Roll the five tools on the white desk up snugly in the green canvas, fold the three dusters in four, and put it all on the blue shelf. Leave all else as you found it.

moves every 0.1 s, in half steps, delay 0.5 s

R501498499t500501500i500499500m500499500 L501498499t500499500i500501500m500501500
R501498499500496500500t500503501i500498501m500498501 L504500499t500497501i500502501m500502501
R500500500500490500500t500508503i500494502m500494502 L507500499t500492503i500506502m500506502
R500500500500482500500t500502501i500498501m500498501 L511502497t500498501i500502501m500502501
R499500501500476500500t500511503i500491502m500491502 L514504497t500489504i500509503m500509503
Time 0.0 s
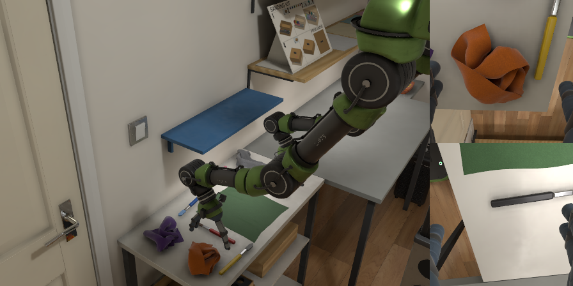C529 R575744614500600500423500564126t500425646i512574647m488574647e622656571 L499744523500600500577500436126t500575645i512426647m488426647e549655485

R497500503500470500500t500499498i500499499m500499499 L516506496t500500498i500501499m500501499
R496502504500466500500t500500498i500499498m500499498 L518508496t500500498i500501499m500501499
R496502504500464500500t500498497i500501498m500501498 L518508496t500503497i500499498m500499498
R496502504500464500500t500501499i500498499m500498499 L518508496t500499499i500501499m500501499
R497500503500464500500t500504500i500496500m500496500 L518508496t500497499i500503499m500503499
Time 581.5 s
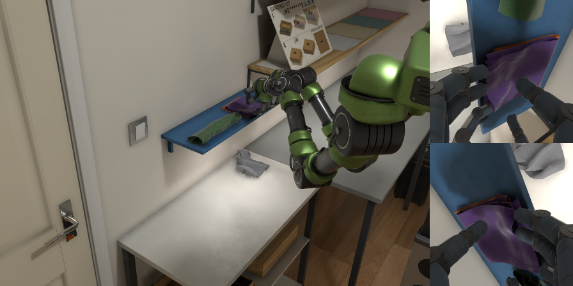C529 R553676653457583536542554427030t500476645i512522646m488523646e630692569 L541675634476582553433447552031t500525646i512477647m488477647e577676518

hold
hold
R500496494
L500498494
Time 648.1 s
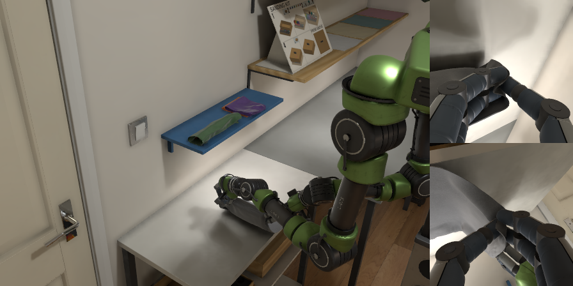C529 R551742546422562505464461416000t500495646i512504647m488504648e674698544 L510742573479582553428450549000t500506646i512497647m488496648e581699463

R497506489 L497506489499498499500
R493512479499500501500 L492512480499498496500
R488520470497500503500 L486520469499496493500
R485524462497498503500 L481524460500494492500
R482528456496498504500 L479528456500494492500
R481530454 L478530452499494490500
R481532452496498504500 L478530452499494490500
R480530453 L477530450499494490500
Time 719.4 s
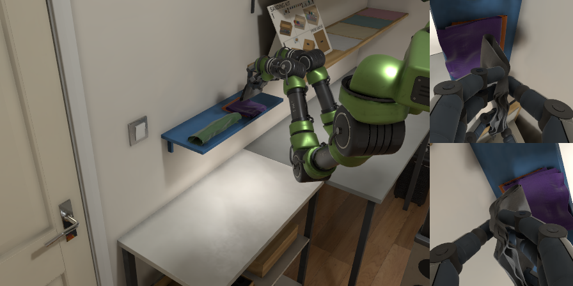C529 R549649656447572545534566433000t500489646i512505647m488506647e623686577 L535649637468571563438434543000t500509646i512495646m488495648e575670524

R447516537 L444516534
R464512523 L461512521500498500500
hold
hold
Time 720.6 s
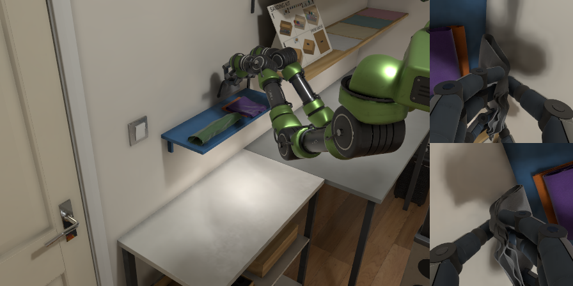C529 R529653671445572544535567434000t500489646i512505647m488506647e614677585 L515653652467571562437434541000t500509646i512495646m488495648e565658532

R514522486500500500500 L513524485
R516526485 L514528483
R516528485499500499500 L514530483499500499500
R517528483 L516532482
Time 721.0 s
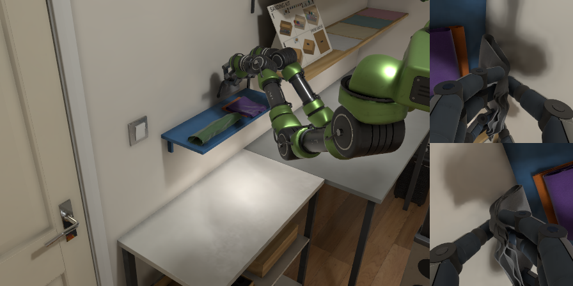C529 R530654670445572544535567434000t500489646i512505647m488506647e614678584 L515654652467571562437434541000t500509646i512495646m488495648e566658532

R517528483497500497500 L516530482497500497500
R520528483497500497500 L517530480
R522528482 L517530480497502497500
R522528482497502497500 L519528479497502497500
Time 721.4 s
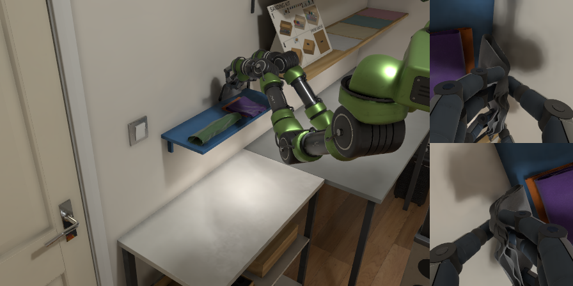C529 R532658669445572543535567434000t500489646i512505647m488506647e617680582 L517657650467571562437434542000t500509646i512495646m488495648e567661530

R523526481494502497500 L519526479497502497500
R523526481 L519526479496500496500
R523524481494502497500 L519526479
R522524482 L520526481496500496500
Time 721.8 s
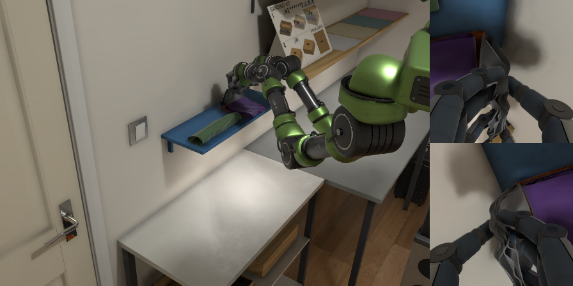C529 R534662667446573542536565433000t500489646i512505647m488506647e619683580 L520662648468572561436436543000t500509646i512495646m488495648e568664528

R523524481497502497500 L522528479
R523526481497502497500 L522528479497502497500
R523526481496502496500 L522526479497502497500
R523526481 L519526479496502496500
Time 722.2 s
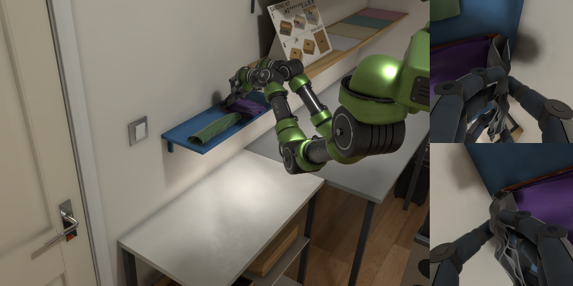C529 R537666665448575541536563431000t500489646i512505647m488506647e622685578 L523666646470574560436438544000t500509646i512495646m488495648e569667526

R522526482496502496500 L519528479
R520524483 L517526480496502496500
R519524482496502496500 L517526480
R517520483 L514522483497500497500
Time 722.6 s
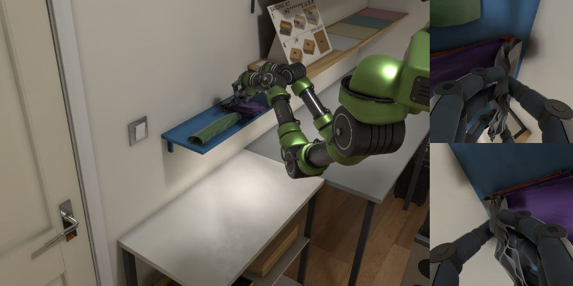C529 R540670662449576540537561430000t500489646i512505647m488506647e624687575 L526670644471575559435439546000t500509646i512495646m488495648e571670523

R514518486496502499500 L513520485497500497500
R511512489
hold
hold
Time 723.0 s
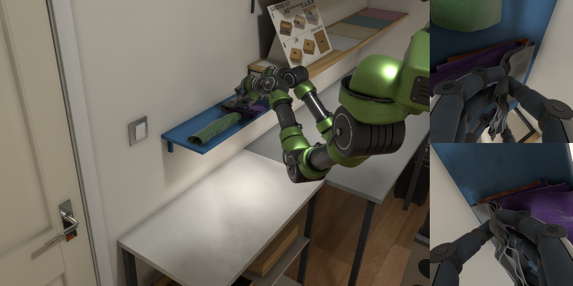C529 R543674660451578539537559429000t500489646i512505647m488506647e626689573 L529674641474577558434442548000t500509646i512495646m488495648e572672521

hold
hold
R504496493t500512495i500492496m500490496 L503498492t500488495i500507497m500511495
R506492492t500507497i500497498m500496497 L504494490t500493497i500503499m500505497
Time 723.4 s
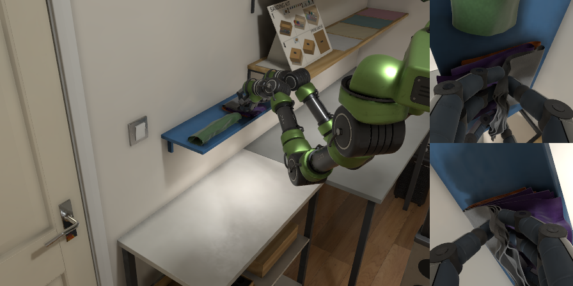C529 R545676659452579538537558427000t500489646i512505647m488506647e628690572 L531676640475578557434443548000t500509646i512495646m488495648e573673520

R509488492t500497499i500508499m500506499 L509490489t500505499i500493500m500493498
R510486490t500499500i500505500m500504499 L509490489t500502499i500496500m500496498
R510486490t500490500i500514500m500513499 L509488489t500511500i500487500m500487499
R509486489t500496500i500506500m500506500 L510488490t500504500i500495500m500494500
R509488489t500489500i500512500m500512500 L510486490t500511500i500489500m500488500
R507488490 L509488492t500508500i500491500m500492500
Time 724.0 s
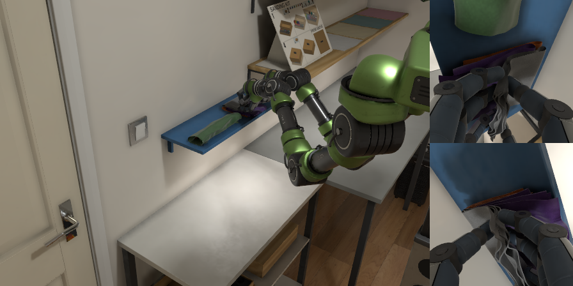C529 R546676658452579537537557427000t500489646i512506647m488507647e628690571 L531676640475578557434443548000t500509646i512494647m488494648e573674520

R506490492 L506490492
R504492493
R507494490 L506494492
R512494486 L511492489
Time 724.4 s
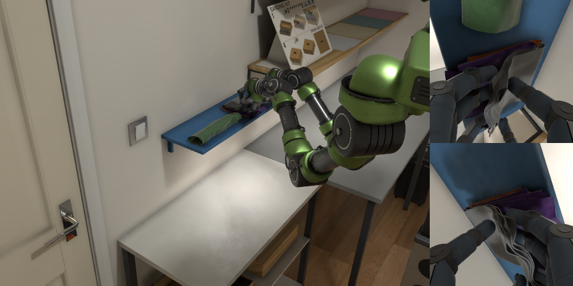C529 R547674658452579538537557427016t500483645i512516647m488516646e628690571 L532674639475578557434443548014t500516645i512485646m488485646e574674520

R519492482 L520490483
R524490479 L526490478
R529488475 L530488474
R530486474 L530488474
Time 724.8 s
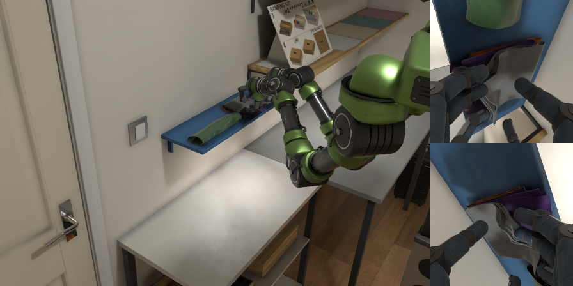C529 R548673657452579538537557427030t500476646i512523647m488523647e629690571 L533673638475578557433443548030t500524646i512477646m488478646e574674519

R523488478 L524490479
R514492486
hold
hold
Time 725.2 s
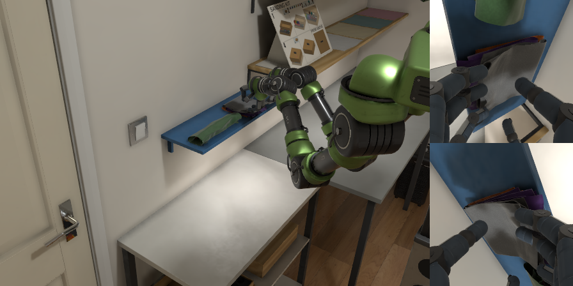C529 R551672655452579538537557427030t500476646i512523647m488523647e630691570 L536672636475578557434443548030t500524646i512477646m488478646e575676518

hold
hold
hold
L500496494
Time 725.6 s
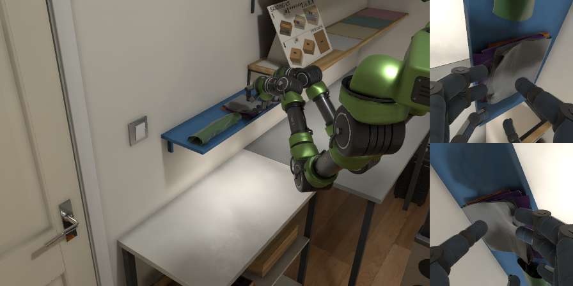C529 R554671652452579538537557427030t500476646i512523647m488523647e632692568 L540671633475578557434443548030t500524646i512477646m488478646e577677517

R502496493 L499496493
L499496493
hold
hold
hold
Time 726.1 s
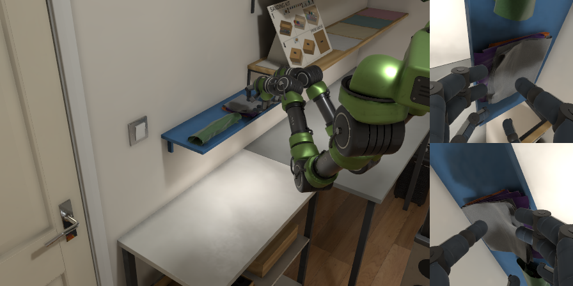C529 R554671652452579538537557427030t500476646i512523647m488523647e632692568 L540671633475578557434443548030t500524646i512477646m488478646e577677517

R506496492t500499500i500501500m500501500 L504498490t500502500i500499500m500498500
R511496489t500496500i500504500m500504500 L510496485t500504500i500496500m500495500
R517496483 L515496478
R523494481 L519496473t500504500i500496500m500496500
R526494478t500496500i500504500m500504500 L519496471t500504500i500496500m500496500
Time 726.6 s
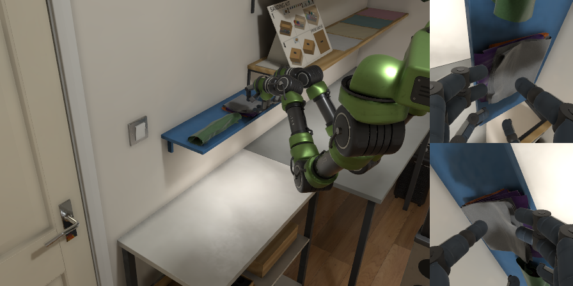C529 R554670651452579538537557427030t500476646i512523647m488523647e632692568 L540670633475578557434443548030t500524646i512477646m488478646e577677517

R526494478i500504500m500504500 L520494469t500504500i500496500m500496500
R527496476t500495500i500505500m500505500 L519496468t500505500i500495500m500495500
R526496478 L520496466
R527498479501502499500t500494500i500505500m500505500 L516496465t500505500i500495500m500495500
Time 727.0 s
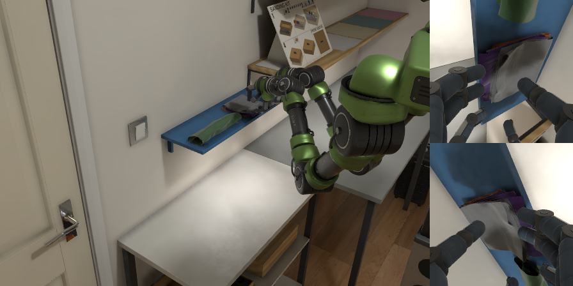C529 R556670650452579538537557427037t500472646i512526647m488526647e633693567 L541670630475578557433443548038t500528646i512473646m488473646e578679515

R526498481503502497500t500497500 L512498463500500503500
R524498482504504499500t500494500i500506500m500506500 L506500460t500505500i500494500m500494500
R526500483504504499500t500497500i500504500m500504500 L505500459500500503500i500496500m500496500
R524502485504504499500t500494500i500506500m500506500 L504502458499500504500t500505500i500494500m500494500
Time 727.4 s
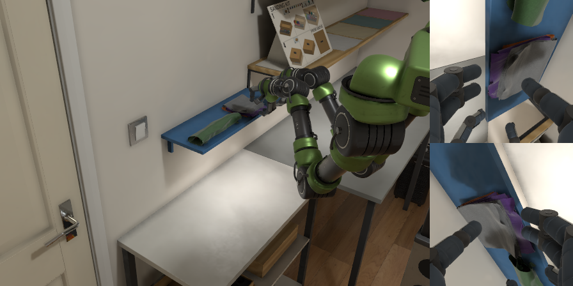C529 R561670647452579538537557427046t500468646i512531647m488531647e636694565 L544670626475578557434443548048t500533646i512469647m488468646e579681512

R524500485506504497500t500497500i500504500m500504500 L504500458500500506500i500496500m500496500
R524502485506504497500t500494500i500506500m500506500 L502502459t500506500i500494500m500494500
R524500485506504497500t500496500i500504500m500504500 L502502459500500506500t500504500i500496500m500497500
R526502486504504499500t500494500i500506500m500506500 L501502458t500506500i500494500m500494500
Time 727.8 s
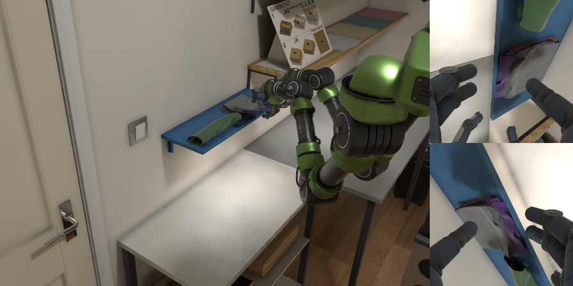C529 R565670645453579540536558427056t500463646i512536647m488536647e638695562 L546670621474578557434442548057t500538646i512463647m488463646e580684508

R526502486504504499500i500504500m500504500 L501502458499500504500t500504500i500496500m500496500
R526502486504506499500t500494500i500506500m500506500 L501502458499500504500t500506500i500494500m500494500
R524500488506506497500t500496500i500504500m500504500 L502502459t500504500i500496500
R524502485t500494500i500506500m500506500 L504500458501500504500t500506500i500494500m500494500
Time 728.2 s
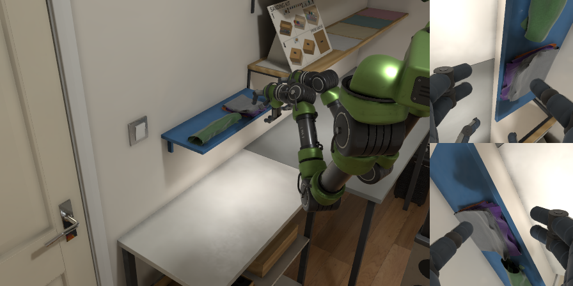C529 R569670643455578543536560428067t500457646i512541647m488542647e641697559 L546670615472577557436441549068t500543646i512458647m488458646e581687504

R523500486506504497500 L504502458500500506500t500504500i500496500m500496500
R524502485t500494500i500506500m500506500 L504500458t500506500i500494500m500494500
R526502486506506497500 L502502459500500506500t500504500i500496500
R524500488t500494500i500506500m500506500 L501502460t500505500i500494500m500494500
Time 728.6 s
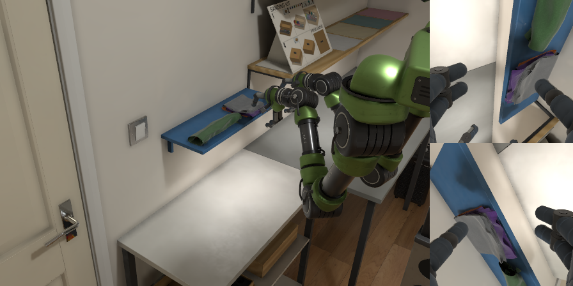C529 R573671641457578546534561429078t500452646i512547647m488547647e644698556 L546671609470577557437440549079t500549646i512453647m488453647e581689499

R521502488504506499500 L502502462t500504500
R519500488503504497500t500496500i500504500m500504500 L501500466500500503500t500504500i500496500m500496500
R517500489 L502500470
R511500492501502499500 L500500480500500503500
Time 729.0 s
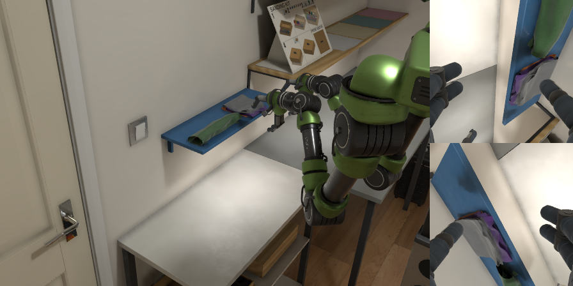C529 R576671640458577549533563430090t500446646i512553647m488553647e646698552 L547671603468576557439438549090t500554646i512447647m488447647e582692494

L502500487
hold
hold
hold
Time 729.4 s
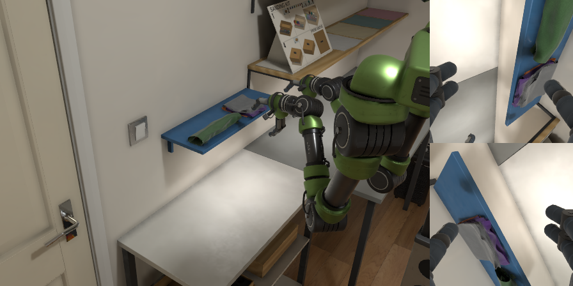C529 R579671638461576551532564430098t500441646i512557647m488557647e648699550 L547671597467576557440437549099t500559646i512443647m488443647e582694489

R503500494i500501500m500501500 L497500491i500499500m500499500
R503504492t500498500i500503500m500503500 L497504486t500502500i500498500m500498500
R507510487 L495510474497500500500
R509516483500500497500t500496500i500504500m500504500 L492516463497498500500t500504500i500496500m500496500
R512522478 L489522452497498500500
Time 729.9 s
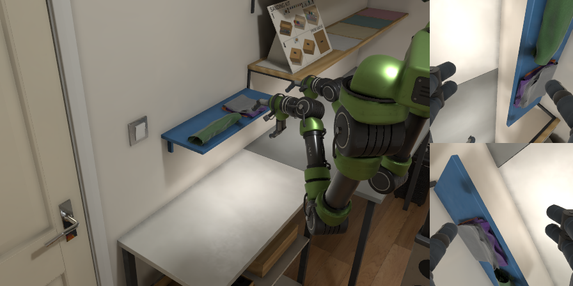C529 R580672638461576552532564430099t500441646i512557647m488557647e649699549 L547672596466575557440437549100t500559646i512442647m488442647e583694488

R513528473499500496500t500495500i500505500m500505500 L487528440497498500500t500505500i500495500m500495500
R513532471 L484532432494496500500
R516536468497500497500t500495500i500505500m500505500 L483536425t500505500i500495500m500495500
R518538466497498497500 L481540420494496500500
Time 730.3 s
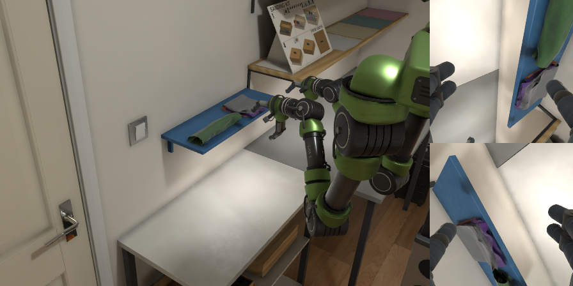C529 R581673637461576552532564430104t500439646i512560647m488560647e651699547 L546673594466576556440437549104t500561646i512440647m488440647e583695486

R519540465496498496500t500495500i500505500m500505500 L483542419494496500500t500504500i500495500m500495500
R519540465 L482542418493496501500t500503500
R519540468499500496500t500496500i500504500m500504500 L481540420493496501500t500504500i500496500m500496500
R517538469499500496500 L483536425t500503500i500497500m500497500
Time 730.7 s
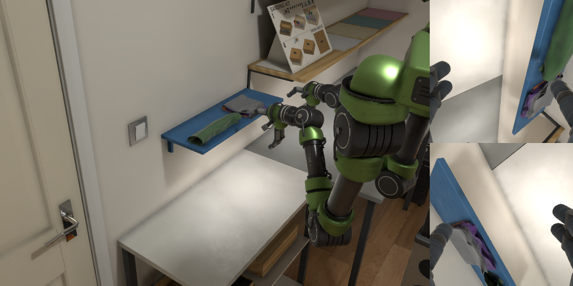C529 R583678633463577551533563429114t500434646i512565647m488565647e655700542 L544678584466577554439438550114t500566646i512435647m488435647e583697477

R516536471t500497500i500503500m500503500 L484534429494496500500t500504500i500497500m500496500
R516530473497500497500 L487530438i500498500
R513526476t500498500i500502500m500502500 L490526446t500502500i500498500
R510520482499500499500 L491520459497498500500
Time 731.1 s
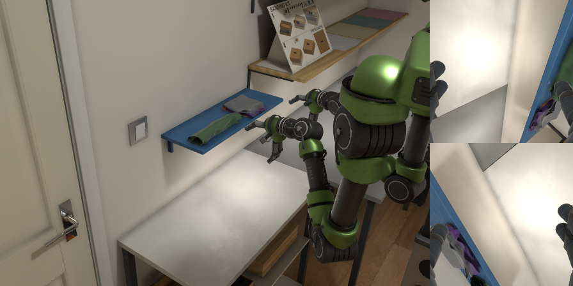C529 R586684628464579549535561429125t500429646i512570647m488571647e661700536 L541685572464579550439440551124t500571646i512430647m488430647e584699464

R507514487 L493516470
R506508492
hold
hold
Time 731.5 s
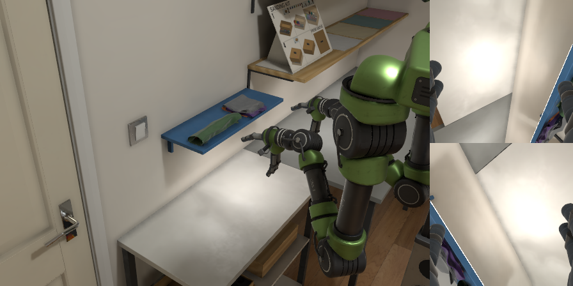C529 R588690624465580549536559428126t500426646i512574647m488574647e666699531 L539690562464580548438441551126t500575646i512426647m488426647e586700454

hold
hold
hold
hold
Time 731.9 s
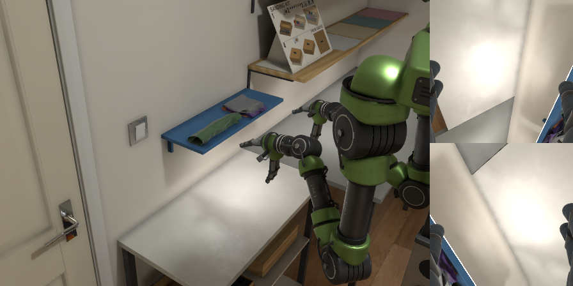C529 R589692623466580548536559428126t500425646i512574647m488574647e668698529 L538692558464580547437441551126t500575646i512426647m488426647e587700450

R501500499
hold
L501500499
hold
